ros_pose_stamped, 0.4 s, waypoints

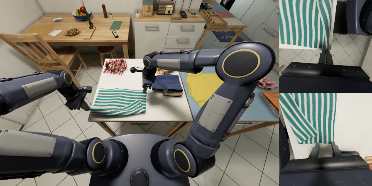R 437 -31 907, 0 14 -99, 100 0 0, 41. L 295 303 908, -11 -11 -99, -99 1 11, 2. Base. Head 0 56. Camera 43 0 1441, 56 0 -83, 0 -100 0
right_pose: {position: {x: 0.4372, y: -0.0306, z: 0.9074}, orientation: {x: -0.706, y: -0.705, z: -0.048, w: 0.049}}
right_gripper: {position: 0.0405}
left_pose: {position: {x: 0.2953, y: 0.3027, z: 0.9082}, orientation: {x: 0.705, y: -0.705, z: -0.001, w: 0.079}}
left_gripper: {position: 0.0018}
base: {forward: 0.0000, left: 0.0000, turn_left: 0.000}
head: {pan: -0.001, tilt: 0.979}

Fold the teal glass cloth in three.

right_pose: {position: {x: 0.4159, y: -0.0236, z: 0.9021}, orientation: {x: -0.706, y: -0.705, z: -0.050, w: 0.050}}
right_gripper: {position: 0.0303}
left_pose: {position: {x: 0.3346, y: 0.3010, z: 0.8993}, orientation: {x: 0.698, y: -0.694, z: -0.093, w: 0.152}}
left_gripper: {position: 0.0005}
base: {forward: -0.0002, left: 0.0000, turn_left: 0.000}
